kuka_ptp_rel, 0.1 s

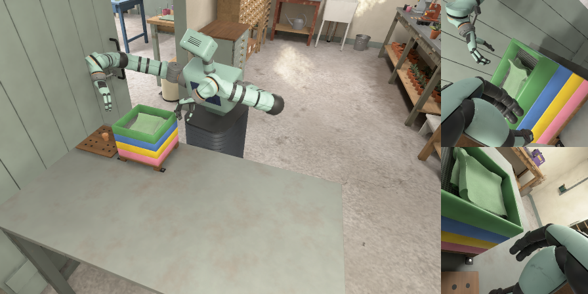R joints 108 81 -65 86 139 -78 -8, 624 -248 225, 16 2 -99, 52 85 10, 52, tips 13 7 104, 18 72 105, 4 71 105. L joints 111 77 -60 108 135 -74 -4, 532 121 239, 26 -4 -96, -16 98 -9, 19, tips 13 -24 104, 17 -55 105, 4 -54 105. Torso joints 111. Base. Camera 1298 698 858, -69 -35 -63, -49 87 4

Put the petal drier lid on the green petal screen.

R: PTP_REL {A1 -0.17, A2 0.60, A3 -0.79, A4 0.61, A5 -2.05, A6 1.27, A7 3.25}
L: PTP_REL {A1 -1.03, A2 1.44, A3 0.61, A4 0.65, A5 1.10, A6 0.42, A7 -0.97}
L: GRIP(18.3)
